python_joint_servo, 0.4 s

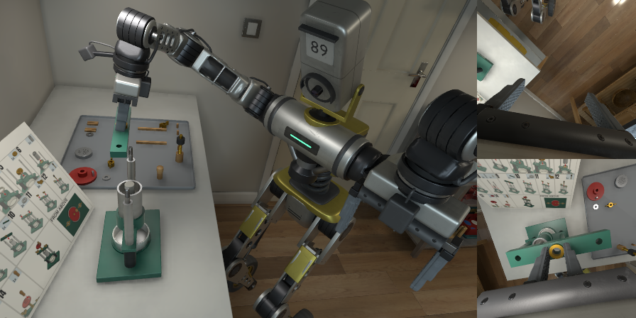R joints 126 29 -100 65 -74 106 66, 524 -217 347, 15 -9 -98, -52 -86 0, 26. L joints -22 140 40 72 132 -108 17, 416 342 399, 0 0 -100, 0 100 0, 110. Torso joints 319. Base. Camera 813 385 739, -62 -53 -57, -72 67 17
right.servo_j([2.193, 0.505, -1.746, 1.140, -1.296, 1.852, 1.155])
right.gripper.move(0.026)
left.servo_j([-0.387, 2.439, 0.705, 1.258, 2.311, -1.889, 0.291])
left.gripper.move(0.110)
torso.move(0.319)
base.move(0.000, 0.000, 0.000)

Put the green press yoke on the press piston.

right.servo_j([2.161, 0.334, -1.763, 1.024, -1.270, 1.807, 1.202])
right.gripper.move(0.000)
left.servo_j([-0.385, 2.441, 0.706, 1.256, 2.313, -1.892, 0.292])
